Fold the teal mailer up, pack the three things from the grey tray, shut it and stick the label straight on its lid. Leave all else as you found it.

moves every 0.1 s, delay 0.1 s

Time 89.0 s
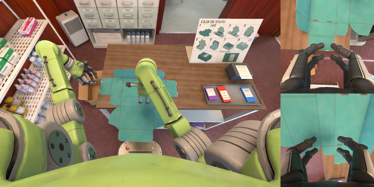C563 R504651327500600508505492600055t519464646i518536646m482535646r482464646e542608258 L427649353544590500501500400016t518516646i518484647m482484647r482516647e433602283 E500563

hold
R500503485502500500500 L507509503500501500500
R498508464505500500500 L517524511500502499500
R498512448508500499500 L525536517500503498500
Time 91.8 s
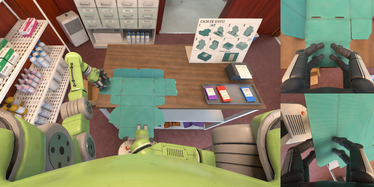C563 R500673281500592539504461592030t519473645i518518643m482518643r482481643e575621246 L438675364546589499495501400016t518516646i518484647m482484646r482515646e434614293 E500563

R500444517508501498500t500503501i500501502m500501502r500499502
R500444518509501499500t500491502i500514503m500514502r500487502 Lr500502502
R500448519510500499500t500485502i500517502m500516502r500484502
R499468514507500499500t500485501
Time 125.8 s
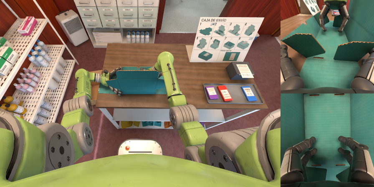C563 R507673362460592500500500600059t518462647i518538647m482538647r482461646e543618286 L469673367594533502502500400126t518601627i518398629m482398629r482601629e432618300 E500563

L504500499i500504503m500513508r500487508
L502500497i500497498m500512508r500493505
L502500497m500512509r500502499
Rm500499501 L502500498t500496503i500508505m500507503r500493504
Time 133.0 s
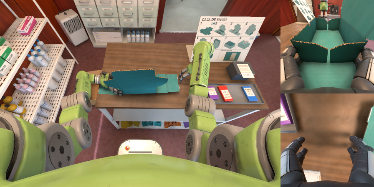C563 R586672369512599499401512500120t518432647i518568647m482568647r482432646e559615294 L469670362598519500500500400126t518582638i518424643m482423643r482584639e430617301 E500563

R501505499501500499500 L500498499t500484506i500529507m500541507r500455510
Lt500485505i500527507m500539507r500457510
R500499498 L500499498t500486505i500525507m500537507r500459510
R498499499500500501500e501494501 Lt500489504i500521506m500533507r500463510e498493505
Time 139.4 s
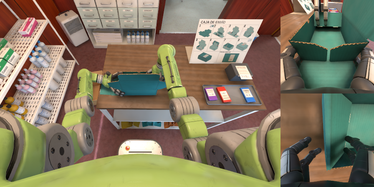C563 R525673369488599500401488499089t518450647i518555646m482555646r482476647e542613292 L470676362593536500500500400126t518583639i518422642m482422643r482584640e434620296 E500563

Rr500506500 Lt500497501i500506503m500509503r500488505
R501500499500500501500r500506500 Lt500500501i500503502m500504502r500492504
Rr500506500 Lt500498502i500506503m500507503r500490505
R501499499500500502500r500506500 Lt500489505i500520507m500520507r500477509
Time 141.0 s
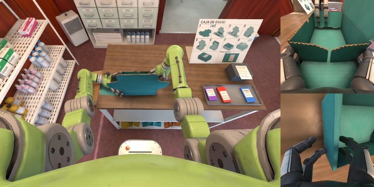C563 R525673369470595500405470499056t518465646i518537647m482538647r482494644e546613291 L470676362593536500500500400126t518589635i518416640m482418640r482589636e433620295 E500563

R499504499500500496500t500514498i500482496m500482496r500523492 Lt500514490i500486490m500487493r500514492
R499506499501500494500t500514498i500482496m500482496r500522492 Lt501511491i500485488m500491495r500509494
R499507499501500493500t500512497i500483495m500482495r500517492 Lt501507494i500491493r500501499
R499508498t500510498i500484496m500483496r500516491 Li500498499r500496503
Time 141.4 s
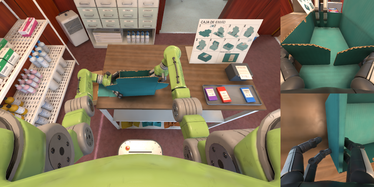C563 R525675369478597500403478500025t518483643i518524644m482526645r482505643e545614291 L470676362593536500500500400126t519600628i518404632m482405633r482601630e434620296 E500563

R500506498t500507498i500483495m500482495r500518488 Li500499500m500499499r500496503
Rt500504499i500483495m500482494r500520487 Lt500502498i500504503m500503502
R501506498499499499500t500503499i500482494m500481493r500521486 Lt500497502i500509506m500507505r500493505
Ri500481494m500480493r500522486 Lt500496503
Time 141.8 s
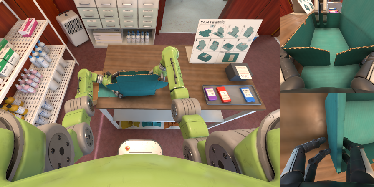C563 R525676370479598501402479500016t518490641i518522644m482524645r482505643e544614292 L471676362593536500500500400126t519600628i518406635m482407635r482598632e434620296 E500563

Rt500502499i500480493m500478492r500523485 Lm500505503
Rt500502499i500479492m500477492r500524484 Lt500497502m500503501r500494504
R502508498t500503499i500478492m500476491r500525483
R502511498t500503499i500477491m500475491r500526482
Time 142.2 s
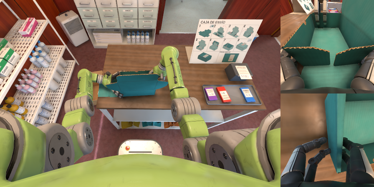C563 R525676370479598501402479500013t518493640i518522644m482524645r482505643e544614293 L471676363593536500500500400126t519598629i518409636m482412638r482597633e434620297 E500563

R502512497i500476491m500474490r500527481
Rt500502499i500475490m500473489r500527480
Rt500501499 Lt500501500i500501500m500498499r500497502
Lt500501499i500499499m500497498r500498501
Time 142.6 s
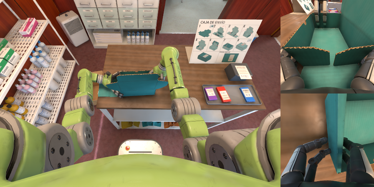C563 R525676371479598502402479500010t518495639i518522644m482524645r482505643e545614293 L471676363593536500500500400126t519598630i518409636m482412638r482596633e434620298 E500563

Rr500527481 Lt500501499i500498499m500496498r500499501
R501509497t500499501i500476491m500475490r500525483 Lt500501499i500497498m500496498r500499501
R501504497t500493504i500484496m500482495r500509493 Lm500496498r500499501
R502500497t500486507i500495501m500493500r500485502 Lt500499501i500501500m500500499r500498502
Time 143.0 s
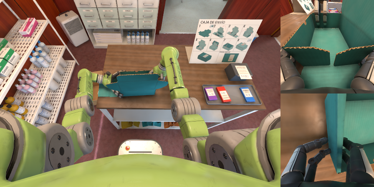C563 R525676370479598501402479500012t518493640i518521644m482524645r482504643e544614293 L471676363593536500500500400126t519599628i518407634m482407635r482598632e434620297 E500563

R502500497t500484507i500502503m500499502r500473504 Lt500496503i500505503m500505503r500493505
Rt500489504r500473504
R501499498m500503502 Li500495497m500495497r500501499
Rr500494500 Lr500504497
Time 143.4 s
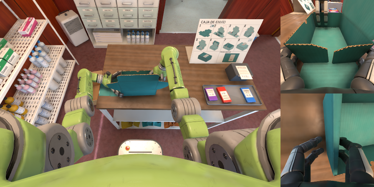C563 R525676369479598500402479500028t518478647i518522647m482522647r482477647e544614291 L470676362593536500500500400126t519596631i518409636m482410637r482593635e434620295 E500563

Rm500501500 Lr500504497
Rr500502500 Lm500497498r500501498
hold
hold
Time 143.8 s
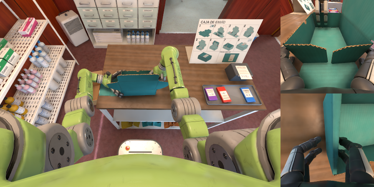C563 R525676369479598500402479499029t518477647i518523647m482523647r482477647e544614292 L471676362593536500500500400126t519595631i518404633m482404633r482595633e434620296 E500563

R501497499t500502500i500498500m500498500r500502500 Lr500502499
R501482498t500505498i500493498m500494498r500506498
R500465496t500501500i500498500m500498500r500502500
R499456492500500498500
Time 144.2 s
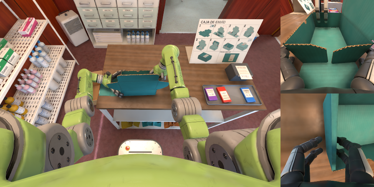C563 R525669368479598500402479499022t518481646i518519646m482520646r482480646e544611291 L470676362593536500500500400126t519596631i518404632m482404632r482597632e434620295 E500563

R499458488500500497500i500502501
R499473490
R500489495499500499500
hold
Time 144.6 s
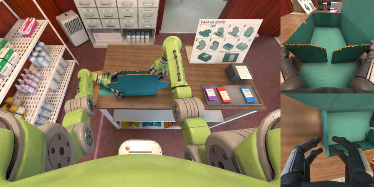C563 R525658365482598501402482499025t518479647i518520647m482521647r482479647e544607289 L471676362593536500500500400126t519596631i518404632m482404632r482597632e434620296 E500563

Rt500503500i500497500m500497500r500503500
Rt500505500i500495500m500495500r500505500
Rt500505500i500495500m500495500r500505500
R500500498t500505500i500495500m500495500r500505500
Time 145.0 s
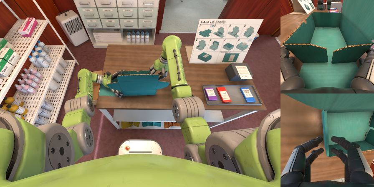C563 R525658365483598500402483499017t518483647i518516647m482517647r482483647e543607289 L470676362593536500500500400126t519596631i518404632m482404632r482597632e434620295 E500563

Rt500505500i500495500m500495500r500505500
Rt500505500i500495500m500495500r500505500
Rt500505500i500495500m500495500r500505500
Rt500505500i500494500m500495500r500505500
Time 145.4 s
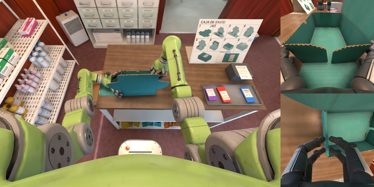C563 R525658365483598500402483499005t518490647i518511647m482511647r482489647e543607289 L471676362593536500500500400126t519596631i518404632m482404632r482597632e434620296 E500563

Rt500505500i500494500m500495500r500505500
Rt500505500i500495500m500495500r500506500
Rt500504498i500493497m500494497r500507497
Rt500515492i500478488m500479489r500521489
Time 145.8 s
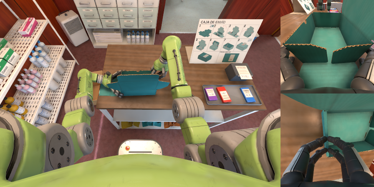C563 R525658365483598500402483499000t518494647i518506647m482506646r482494647e543607289 L471676362593536500500500400126t519596631i518404632m482404632r482597632e434620296 E500563

R501500499t500510495i500484492m500486493r500514493
Rt500504499i500494498m500495498r500505498
Rt500503499r500504498
R500500499i500495498m500496498
R500501499
R500505499t500503498
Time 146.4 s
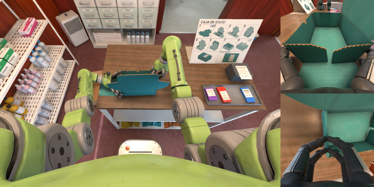C563 R525658365483598500402483499000t518494647i518506647m482506646r482494646e543607289 L471676362593536500500500400126t519596631i518404632m482404632r482597632e434620296 E500563

R501509499r500504498
R501511499
R501510499
hold
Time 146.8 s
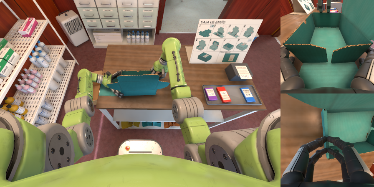C563 R525661366482598500402482499000t518494646i518506646m482506646r482493646e544608290 L471676363593536500500500400126t519596631i518404632m482404632r482597632e434620296 E500563

Rt500507496i500490495m500490496r500511495
Rt500509496i500488494m500489495r500512494
Rt500509496i500486494m500487495r500514494
Rt500510496i500485494m500486494r500515493
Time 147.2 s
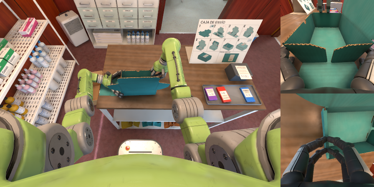C563 R525661366482598501402482499000t518495646i518506646m482506645r482494646e544609290 L471676363593536500500500400126t519596631i518404632m482404632r482597632e434620297 E500563

Rt500511495i500483492m500484493r500516492
Rt500512495i500482492m500483493r500518492 L501499500
Rt500513495i500480491m500481492r500519491 L501498500
Rt500514494i500479490m500480491r500521490
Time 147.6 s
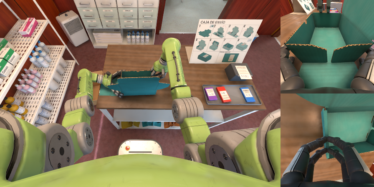C563 R525661366482598501402482499000t518495646i518506646m482506646r482494647e544609290 L471676363593536500500500400126t519596631i518404632m482404632r482597632e434620297 E500563

R501509498t500514493i500478489m500479490r500522489
Rt500515491i500477487m500478488r500523487
Rt500516491i500475486m500477487r500524486
R501508498t500513492i500479488m500480489r500521488 L489495499
R501506500499500500500t500502497i500493495m500494496r500507495 L470486499
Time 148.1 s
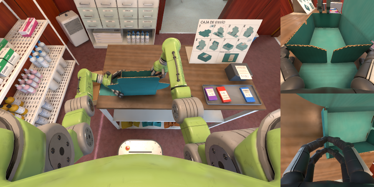C563 R525661367482598501402482499000t518495646i518506646m482506646r482494647e544609290 L469675363593536500500500400126t519596631i518404632m482404632r482597632e433620297 E500563

R500504503499499501500t500488500i500509500m500509500r500491499 L457480499500499501500t500496504i500506504m500506503r500494504
R500502504t500484501i500515501m500515501r500485500 L455479498499498502500t500490509i500512508m500511508r500488508
R500499505499499501500i500515501m500517502 L464484497496495504500t500489509i500512508m500512508r500488508
R500494504500499501500i500509501m500510501 L475490497493491507500t500488508i500510506m500511507r500490506
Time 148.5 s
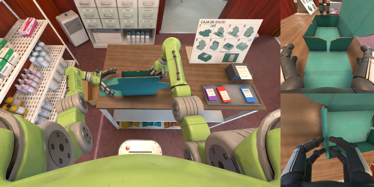C563 R525661367481598499402481498021t518481646i518518646m482518646r482482646e544608291 L452668362592539503504498400126t519587639i518413639m482413639r482587639e426615295 E500563

R500492503m500503500 L483495495491487509500t500488508i500511507m500513508r500489507
R500494503500499502500 L485496495491486510500t500490505i500512506m500512506r500488506
R500502503 L485496496491486509500t500491503i500511504m500512504r500489505
R501515502 L485497498491486509500t500492501i500509502m500505501r500490502
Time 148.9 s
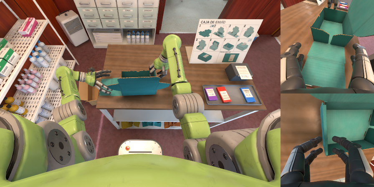C563 R524660370479598499402479497026t518479647i518521647m482521646r482479646e544606294 L444666361584552514524487404126t519573646i518427646m482427646r482574646e428616287 E500563

R500525500 L485498498491486509500i500504501m500505500
R500527499501500500500 L485498498491486510500t500503499i500505501m500505501r500496501
R501521499t500505500i500495500m500496500r500505500 L485497497491486510500t500495503i500519504m500520504r500482504
R501511498 L485497497491486510500t500499500i500501500m500501500r500499500
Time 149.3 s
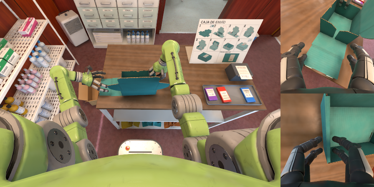C563 R524670370479598499402479497024t518480647i518520647m482520646r482480646e544611293 L438666360573565522545480413117t519570647i518437648m482437648r482564648e431616280 E500563

Rt500505500i500495500m500496500 L485497497491486510500t500490502i500511502m500512502r500487502
Rt500505500i500495500m500496500r500505500 L485497498491486510500t500501499i500491498m500491498r500509498
Rt500505500i500495500m500496500r500505500 L485497498491486509500t500503499i500493498m500492498r500508498
Rt500505500i500495500m500496500r500505500 L485498498491486510500
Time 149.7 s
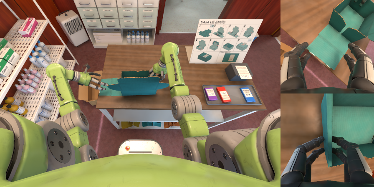C563 R524671370479598499402479497010t518487647i518514647m482515646r482486647e544611293 L431666360558577526564476427115t519566648i518436648m482436648r482564648e433615277 E500563

Rt500505500i500495500m500496500r500505500 L485498498491486510500
Rt500500499i500499500m500496500r500505500 L485497498491486510500
Rt500499499m500501500r500502500 L485497498491486510500
Rt500511495i500485493m500488494r500512494 L485497498491486510500
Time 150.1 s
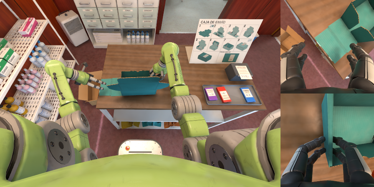C563 R524671370479598499402479497009t518488646i518513648m482513647r482489647e544611293 L424665360541587526581478445120t519568647i518432647m482433647r482568647e434613275 E500563

Rt500520491i500472485m500475487r500525486 L485498498491486510500
Rt500525487i500464478m500467481r500533479 L485497499491486510500
L486498498491486510500e501497507
Rm500468481r500531481 L486498498491486510500e501497508
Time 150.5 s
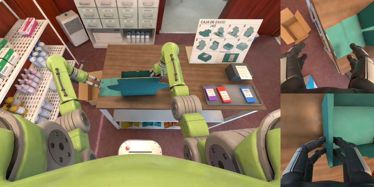C563 R524671370479598499402479497003t518492646i518511646m482511645r482492645e544611293 L417665359524595520592484465120t519568647i518432647m482432647r482568647e435611277 E500563

L485497499491486510500e500496510
L485497499491486510500e499494512
L485499498491486510500e500495513
L487500499491486510500
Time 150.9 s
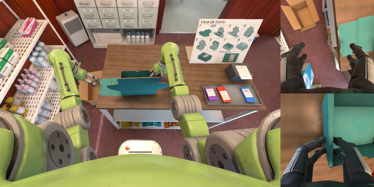C563 R524671370479598499402479497003t518492646i518511646m482511645r482492645e544611293 L410665359508599511599494486120t519568647i518432647m482432647r482568647e435609281 E500563

R502499499500500502500 L488503499491487509500t500505500i500494500m500494500r500506500
R503498499500500505500 L488509499492489508500t500506500
R505497499500500508500 L491520499495492504500
R506496499500500509500 L495534498498496500500i500499500m500499500
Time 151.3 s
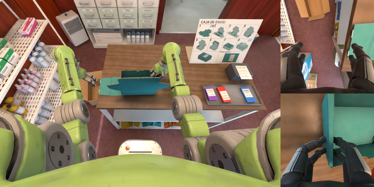C563 R525670370474597499404474497003t518492646i518511647m482511645r482492645e545611293 L405669359497600500600503502126t519574647i518426647m482426647r482574646e434608286 E500563

R504496499500500507500 L499532498
R502498499500500504500 L500517498
L501503499
R501499499
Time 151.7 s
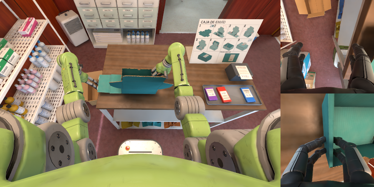C563 R526669370468595499405468497003t518492646i518511647m482511645r482492645e547611293 L404677358498600500600502503126t519574647i518426647m482426647r482574647e434611286 E500563

hold
R501499499499500501500
hold
hold
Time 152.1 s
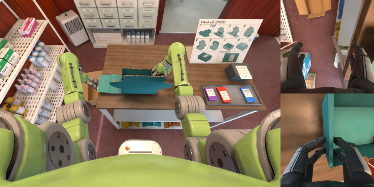C563 R526669370467594498406467497003t518492646i518511647m482511645r482492645e547611293 L404677358498600500600502503126t519574647i518426647m482426647r482574647e434611286 E500563

Ri500465477r500530482
L500499498
hold
hold
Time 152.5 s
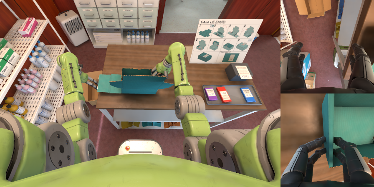C563 R526669370467594498406467497003t518492646i518511646m482511645r482492645e547611293 L404677358498600500600502503126t519574647i518426647m482426647r482574647e434611286 E500563

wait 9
L508501500500500499500
L514501501500500498500
L512501501
R500499499500500500500 L507500500
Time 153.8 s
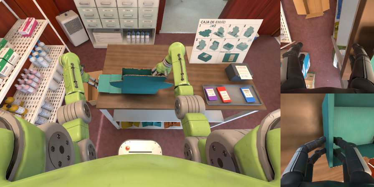C563 R526669370467594498406467497003t518492646i518511646m482511645r482492645e547611293 L408678359499600500600501503126t519574647i518426647m482426647r482574647e435611286 E500563

R498500499500500497500t500523487i500464477r500529483 L503499499
R497501499500500494500
R496502498501500492500 L501498499
R496502498501500492500
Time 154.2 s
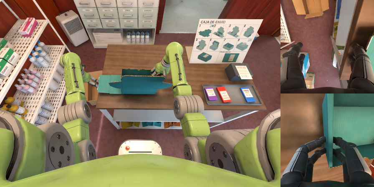C563 R525670370474597499403474497003t518492646i518511646m482511645r482492645e545611293 L408678359500600500600500503126t519574647i518426647m482426647r482573647e435611286 E500563

R497504498500500495500 L501498499
R499506499 L501497499500500499500
R500508499 L501495499500500497500r500502499
R500511499 L501492499500500495500
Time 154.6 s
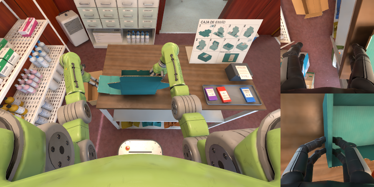C563 R524671370479598499402479496003t519492645i518511646m482511645r482491646e544611294 L409677359502600500600498503126t519574647i518426647m482426647r482573647e435611287 E500563

L503490500500500493500
R500511498i500466479r500531480 L506490501500499491500
L510489502500500490500
L514487502501500490500
